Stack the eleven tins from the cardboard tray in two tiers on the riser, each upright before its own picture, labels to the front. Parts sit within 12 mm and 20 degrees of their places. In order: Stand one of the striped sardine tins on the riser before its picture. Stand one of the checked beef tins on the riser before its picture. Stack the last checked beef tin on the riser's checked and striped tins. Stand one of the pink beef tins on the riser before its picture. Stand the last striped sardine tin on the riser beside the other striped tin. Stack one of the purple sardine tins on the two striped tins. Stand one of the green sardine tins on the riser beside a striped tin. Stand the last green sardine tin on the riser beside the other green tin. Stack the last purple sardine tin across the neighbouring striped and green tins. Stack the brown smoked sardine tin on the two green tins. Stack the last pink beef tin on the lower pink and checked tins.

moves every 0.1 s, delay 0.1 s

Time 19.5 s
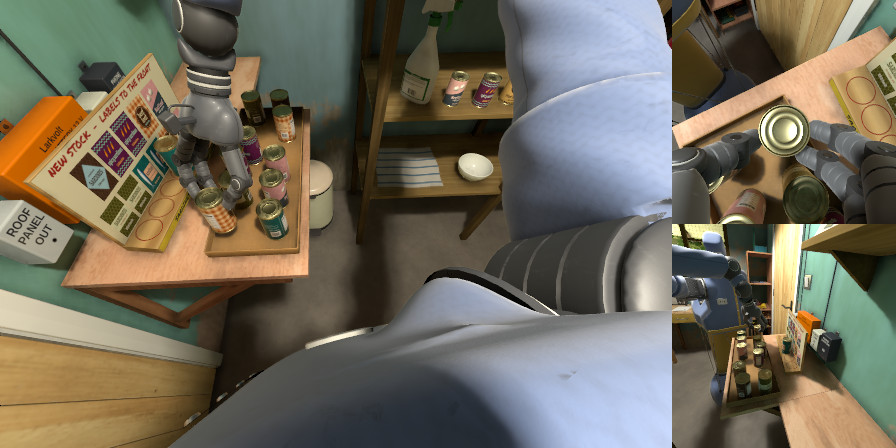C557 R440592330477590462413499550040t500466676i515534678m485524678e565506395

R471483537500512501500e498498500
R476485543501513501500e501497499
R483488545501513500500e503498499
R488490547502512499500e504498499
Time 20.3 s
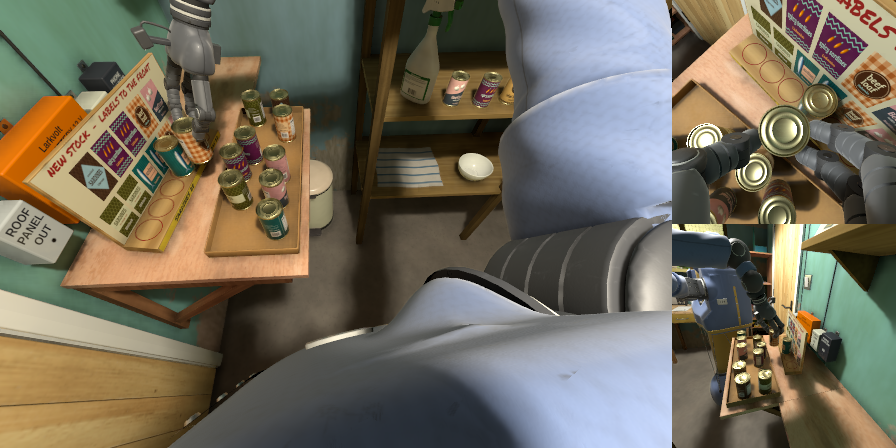C557 R423583370466590474439500579040t500466676i515534678m485524678e563502393

R476505535502515500500e484506503
R474510525502515500500e483508504
R478514515502511500500e484515506
R485515504501506501500e489525508
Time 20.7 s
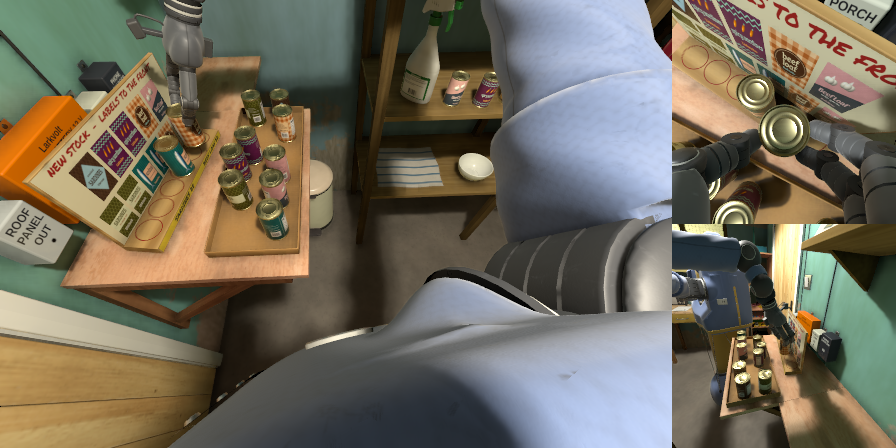C557 R412587384462591483457499590040t500466676i515534678m485524678e556504394

R493512499501503501500e495525507
R498505498
R499500497
hold
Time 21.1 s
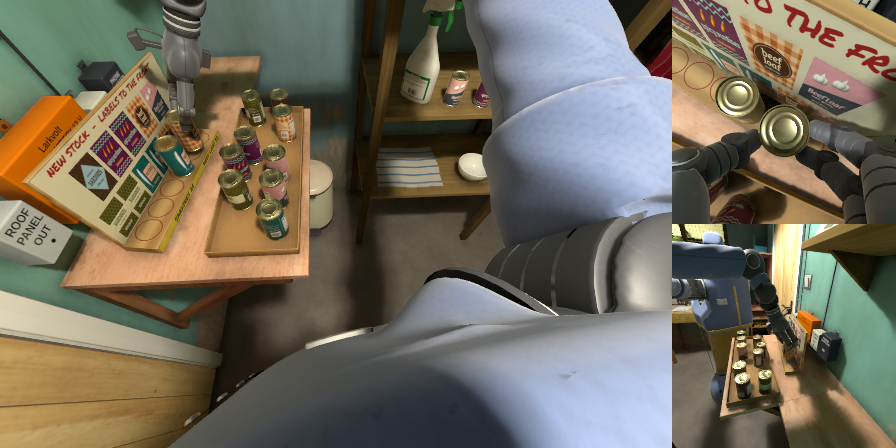C557 R409591385461591485461498592040t500466676i515534678m485524678e553511397

hold
hold
R498503497500498500500
R496508495500495500500
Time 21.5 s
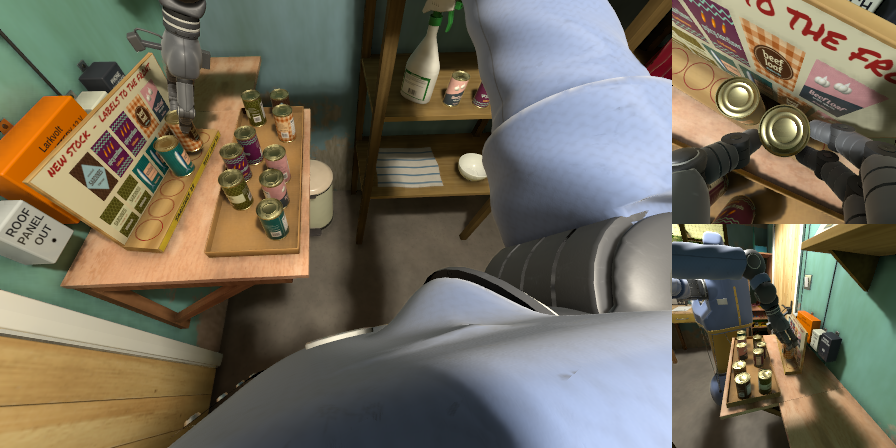C557 R409591385461591485460498592040t500466676i515534678m485524678e552511397

R496510494500495500500
R497509495500497500500
R498506497
R499504498500499500500
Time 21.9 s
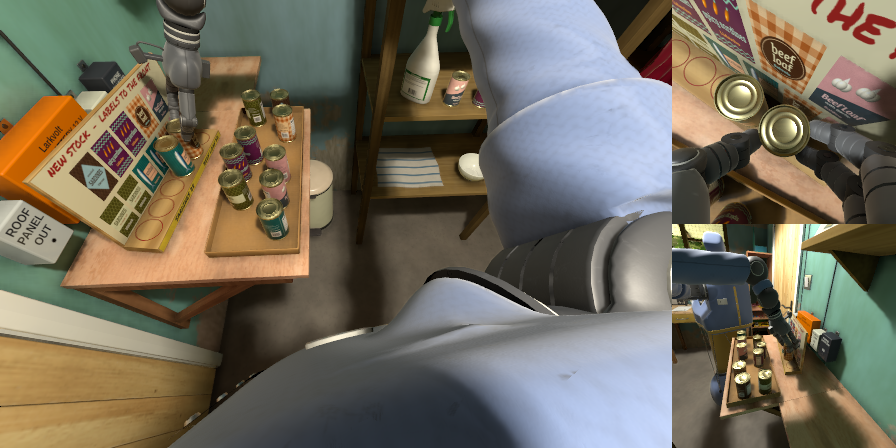C557 R408596383462591483455498589040t500466676i515534678m485524678e550514397

R500503499
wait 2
Rt500514496i500488497m500490497
Rt500505499i500496499m500497499
Rt500499500i500501500m500501500
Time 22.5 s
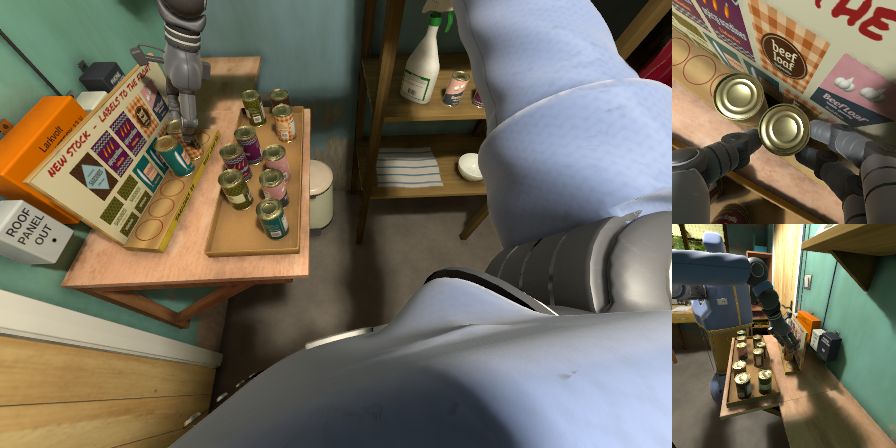C557 R407597383462591482454498589040t500466676i515534678m485523678e550514398

Rt500498500i500502500m500503500
Rt500496500i500503500m500504500
R499499498t500496500i500504500m500505500
Rt500495500m500512500
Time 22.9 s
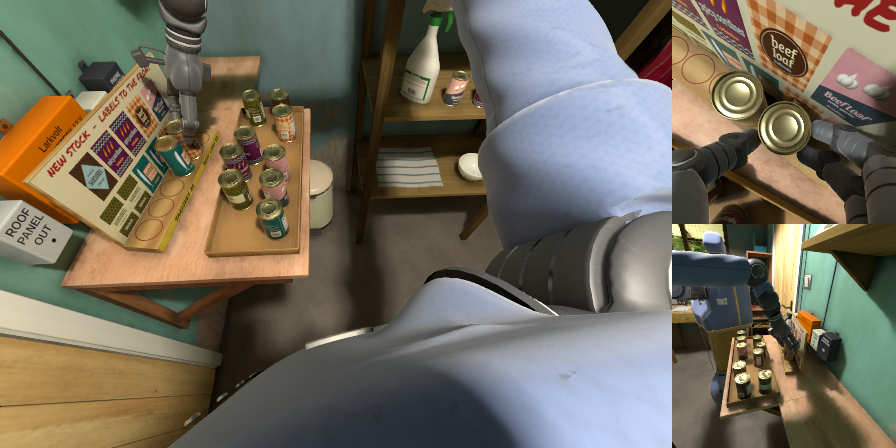C557 R408597383462591482454498589046t500463676i515537678m485526678e550515398

Rt500498500i500501500
Ri500499500
hold
hold
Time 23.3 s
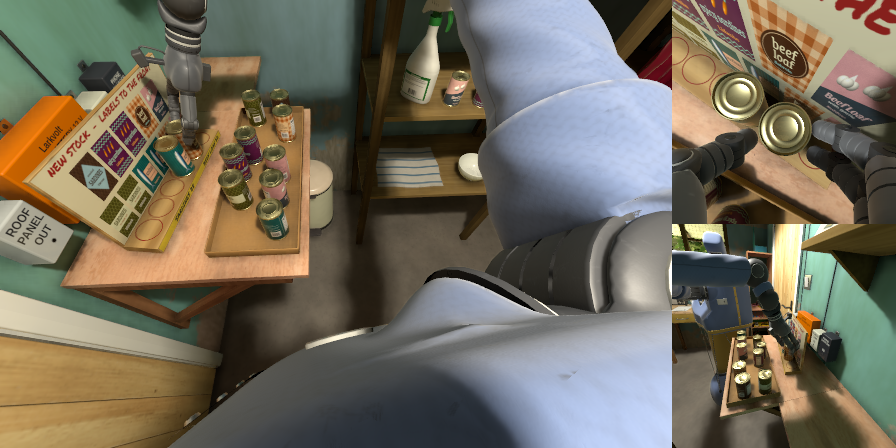C557 R407597383462591482454498589055t500460676i515539678m485537678e550515398

R501490500
R504480501500499500500
R509473502501493499500e506483496
R513473503501484498500e501477494
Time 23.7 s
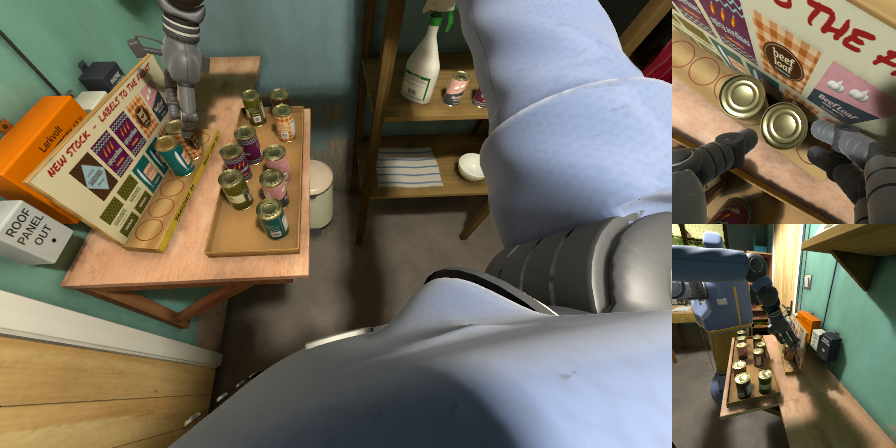C557 R409592384462591481452498588055t500460676i515538678m485537678e551513397

R517480503502473498500e495476493
R520490503503464497500e487473491
R521494504504460497500e479470489
R520497504504460498500e475469488
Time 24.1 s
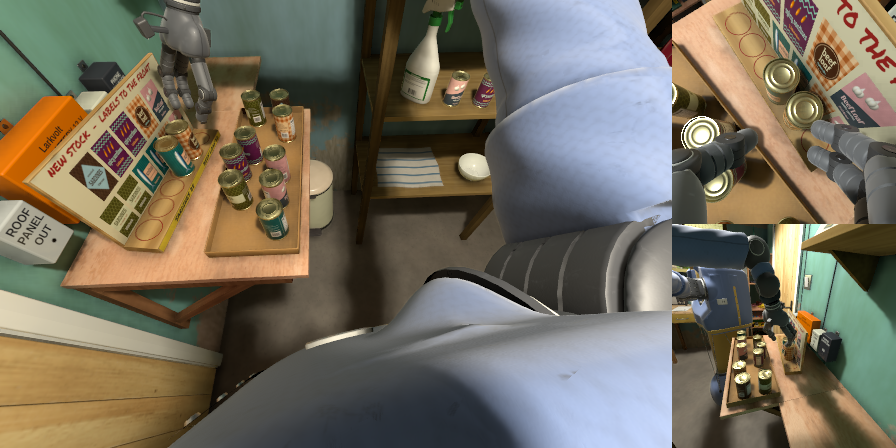C557 R416585385473592472423497564055t500460676i515538678m485537678e549501394

R519498503504459498500e472468486
R518499502505459499500e469467483
R518500502505460499500e470468481
R518499503505460500500e472469481
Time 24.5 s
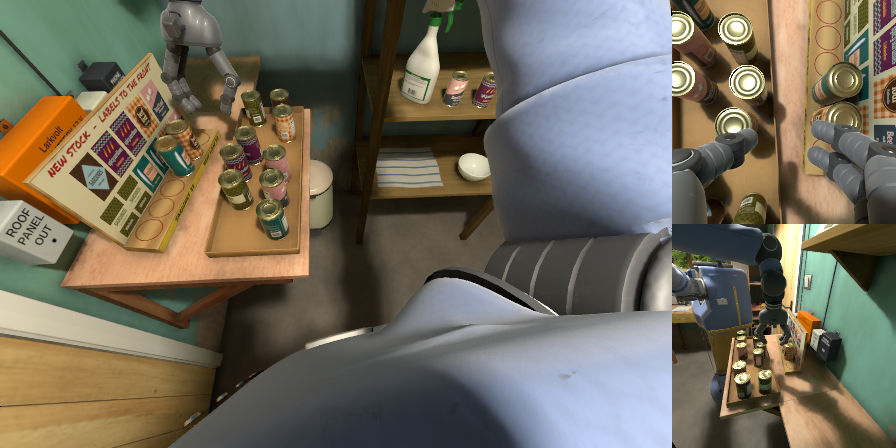C557 R427585388496595469400495500055t500460676i515538678m485537678e539487388

R517500502504459500500e474470480
R516501502504459501500e477472480
R516501503504459501500
R515500503504459502500
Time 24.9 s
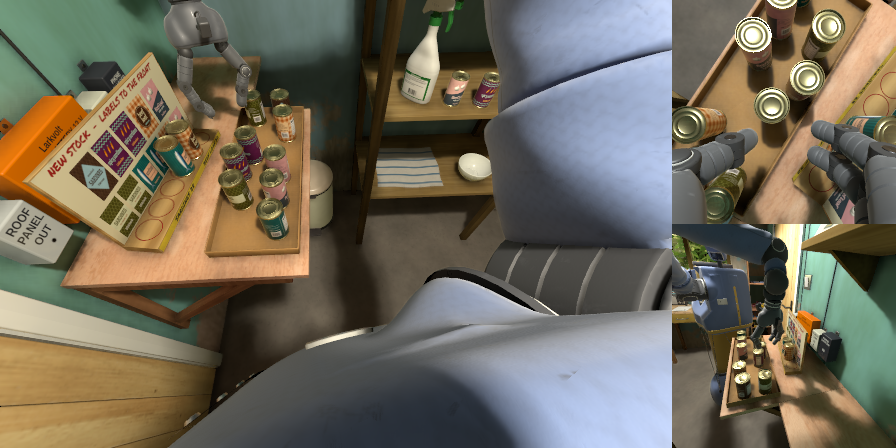C557 R435586390511597477419495441055t500460676i515538678m485537678e530474379

R514500503503459503500
R514500503503460503500e496479484
R513500503502460503500e499479484
R513500503502459503500
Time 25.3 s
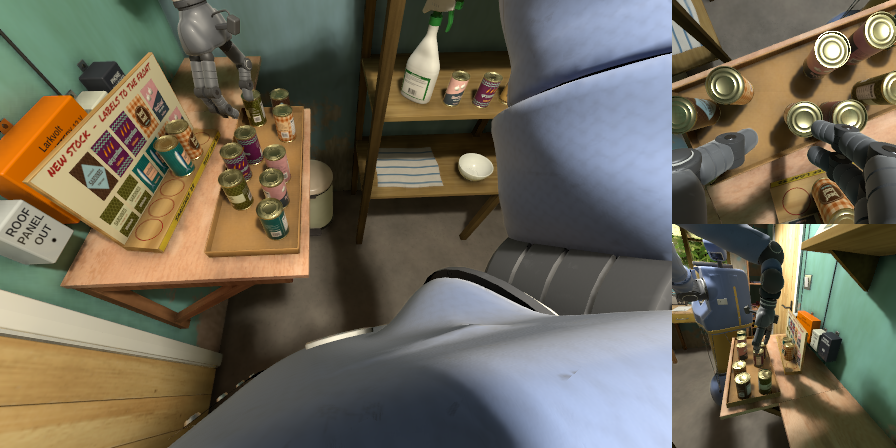C557 R442586392518598490470496405055t500460676i515538678m485537678e528463372

R513501504501459503500
R512501504501460503500e518499503
R512501505500460503500e523502506
R513501505499460503500e526506508
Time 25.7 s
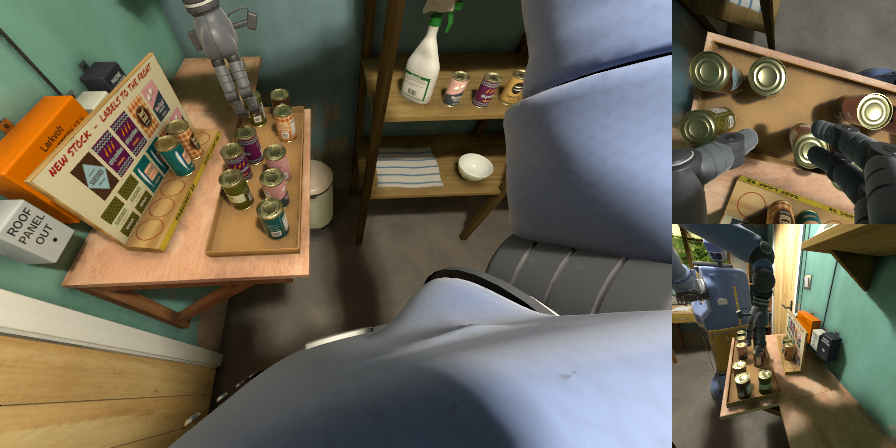C557 R448587395515599502533497406055t500460676i515538678m485537678e533458368

R511500504499460503500e528508509
R511501505499459503500e531513512
R511501505498460503500e530515513
R512501506497460502500
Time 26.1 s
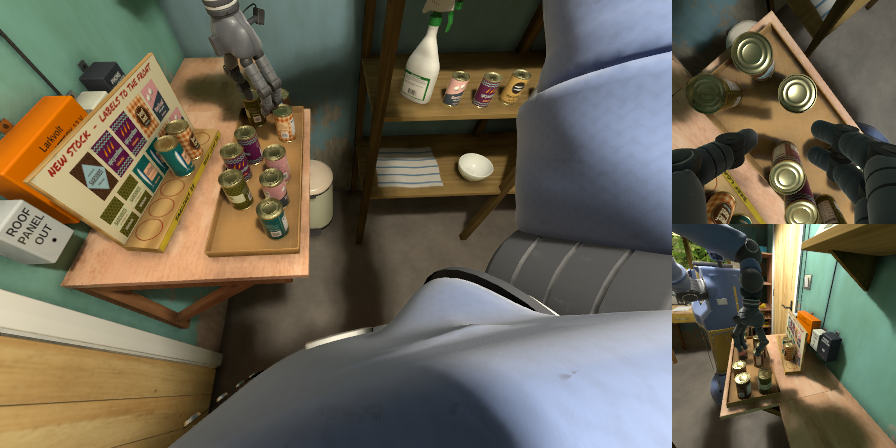C557 R453588398507599507582498443055t500460676i515538678m485537678e546460372

R511501506497459502500
R510501505498459502500
R511501506498460501500e514498497
R510502506497460500500e509496496
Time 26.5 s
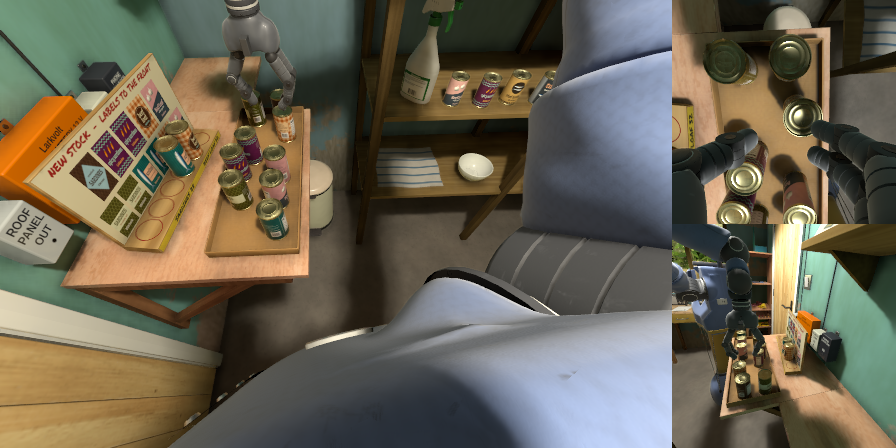C557 R458589401501600505600499502055t500460676i515538678m485537678e556462373

R510502506497460500500e506498498
R509503506497462500500
R507504505498470499500e505507505
R505505503499479499500e505514510
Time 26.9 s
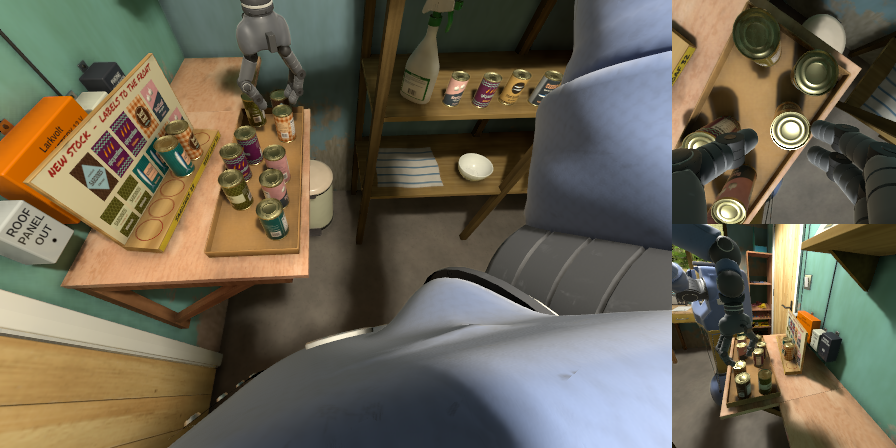C557 R462591404500600501582500557055t500460676i515538678m485537678e560460371

R503503500499489500500e504511508
hold
hold
hold
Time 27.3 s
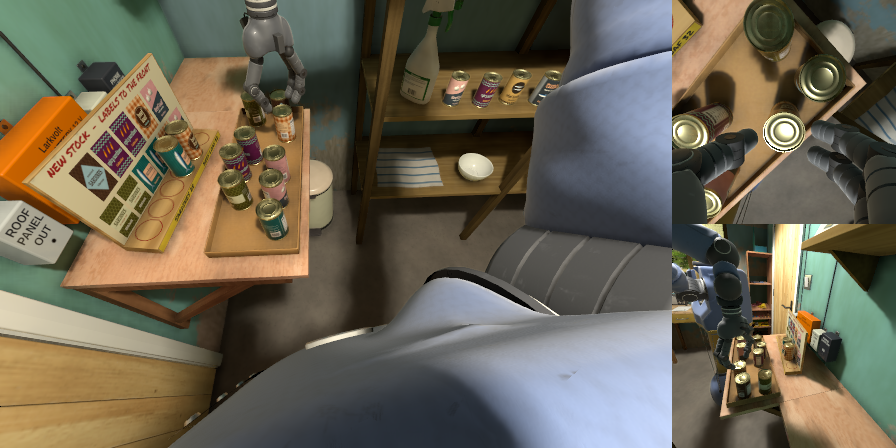C557 R463593405500600499573501569055t500460676i515538678m485537678e561463373

hold
hold
R499506499501502500500e502515511
R499513499501503500500e505527518
R500516500500503500500e505530519
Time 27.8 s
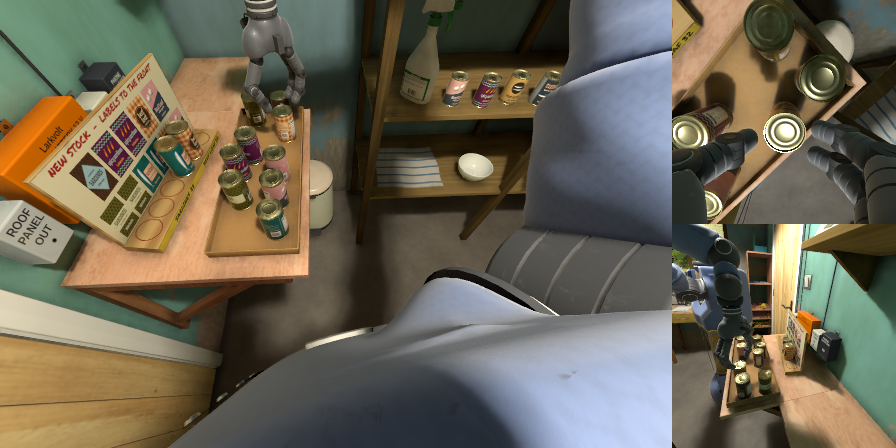C557 R463594405500600500574500568055t500460676i515538678m485537678e562466375

R500513499e505528517
R499506498e502518511
hold
hold
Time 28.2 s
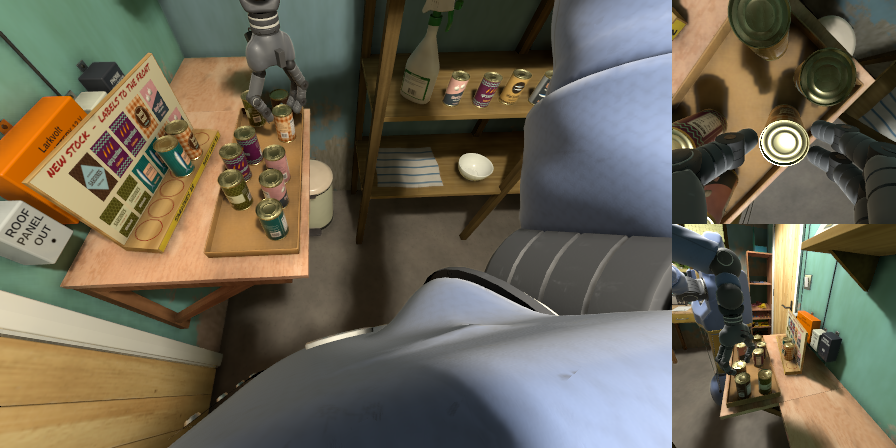C557 R463600405500600500575500566055t500460676i515538678m485537678e564475381

hold
R500499499t500503500i500496500m500497500
Rt500504500m500496500
Ri500496500m500496500
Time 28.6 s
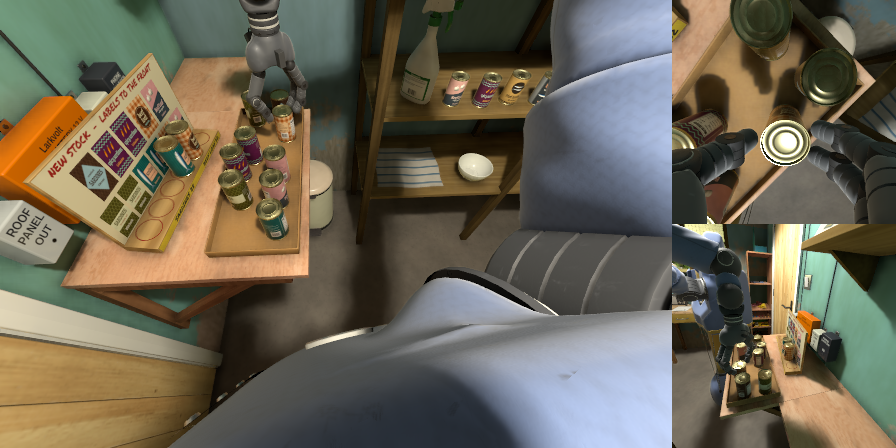C557 R463600405500600500575500566054t500461676i515537678m485537678e564476381

Rt500504500i500496500m500496500
Rt500499500i500496500m500500501
Ri500496500m500501500
Rt500503500i500498500m500497500
Rt500513498i500494499m500491498
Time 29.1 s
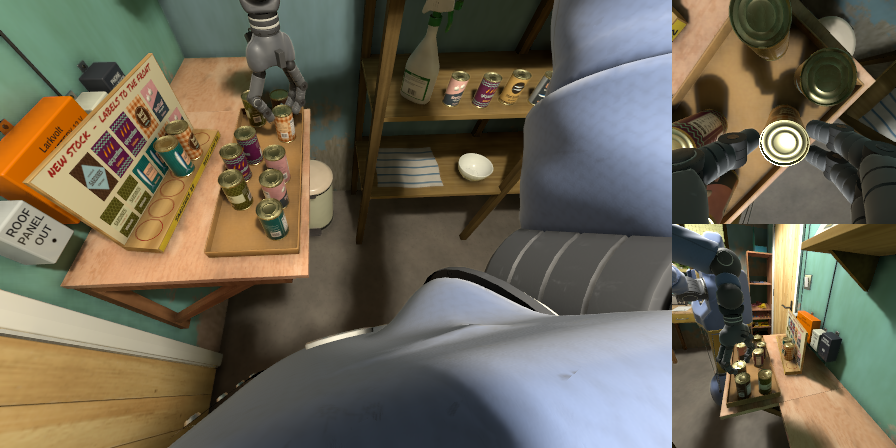C557 R463600405500600500575500566048t500462676i515532678m485534678e564476381

Rt500520495i500488497m500486497
Rt500520494i500486496m500486496
Rt500520494i500484496m500483496
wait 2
R500489499
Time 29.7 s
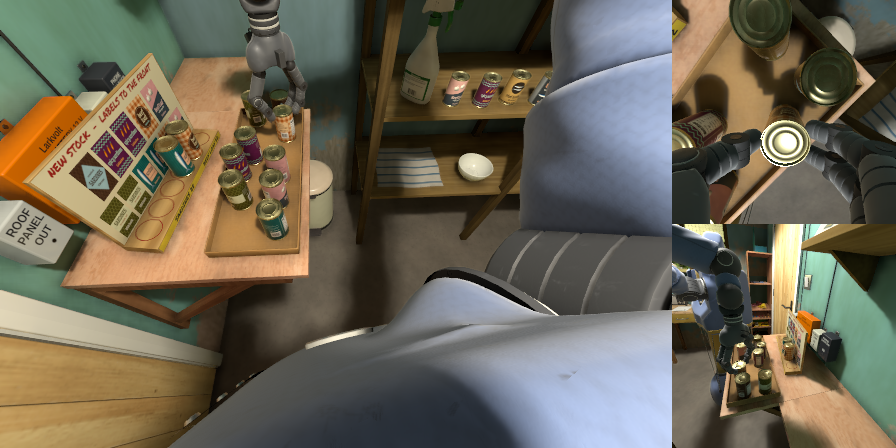C557 R463600405500600500575500566044t500466676i515532678m485533678e564476381

R498480498500501500500
R492474496500509500500
R484470494501518499500
R475469492501527499500
